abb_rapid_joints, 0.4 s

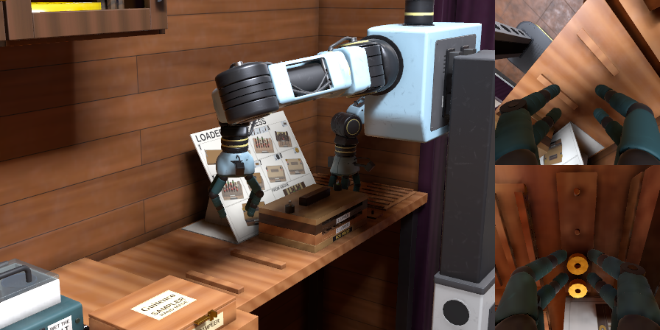R joints 76 61 -117 115 64 -58 -27, 356 -252 24, 0 0 -100, 1 100 0, 25, tips 19 -21 131, 19 21 131, -19 21 131, -19 -21 131. L joints 78 81 -98 132 -106 76 98, 336 284 145, 0 0 -100, 72 70 0, 45, tips 19 31 131, 19 -30 131, -19 -31 131, -19 31 131. Torso joints 863. Base. Camera -542 1417 617, 58 -78 -25, -80 -60 -1
T_ROB_R: MoveAbsJ [76.0,61.4,-117.4,115.1,63.7,-58.2,-26.6], vmax, fine, tool0;
T_ROB_R: g_MoveTo 25.5;
T_ROB_R: Set_thumb [18.5,-20.9,131.1];
T_ROB_R: Set_index [18.6,20.8,131.3];
T_ROB_R: Set_middle [-18.6,21.0,131.3];
T_ROB_R: Set_ring [-18.6,-21.2,131.2];
T_ROB_L: MoveAbsJ [77.5,81.2,-98.4,132.4,-105.6,76.2,97.6], vmax, fine, tool0;
T_ROB_L: g_MoveTo 44.9;
T_ROB_L: Set_thumb [18.9,30.6,130.8];
T_ROB_L: Set_index [18.6,-30.5,130.7];
T_ROB_L: Set_middle [-18.6,-30.6,130.7];
T_ROB_L: Set_ring [-18.6,31.0,130.9];
Set_torso [863.1];
Set_base [0.0,0.0,0.0];

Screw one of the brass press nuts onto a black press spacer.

T_ROB_R: MoveAbsJ [74.9,60.7,-117.6,113.9,62.8,-57.0,-26.3], vmax, fine, tool0;
T_ROB_R: g_MoveTo 25.3;
T_ROB_R: Set_index [18.6,20.7,131.4];
T_ROB_R: Set_middle [-18.6,21.1,131.2];
T_ROB_R: Set_ring [-18.6,-20.7,131.1];
T_ROB_L: g_MoveTo 45.0;
T_ROB_L: Set_thumb [18.8,30.2,130.8];
T_ROB_L: Set_index [18.6,-30.9,130.8];
T_ROB_L: Set_middle [-18.6,-31.0,130.8];
T_ROB_L: Set_ring [-18.6,31.2,130.9];
Set_base [0.0,0.1,0.0];
